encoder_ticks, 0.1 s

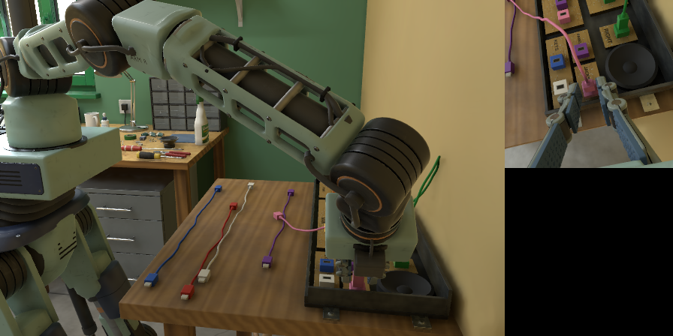R joints 40 76 25 44 12 81 -123, 625 -163 65, 3 65 -76, 100 0 4, 24. Torso joints 421. Base. Camera 567 -712 384, -17 94 -29, 98 17 -1
2500,2913,2336,2549,2181,2972,646,24,421,0,0,2048

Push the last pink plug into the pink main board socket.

2545,2848,2354,2661,2197,2896,618,24,421,0,0,2048
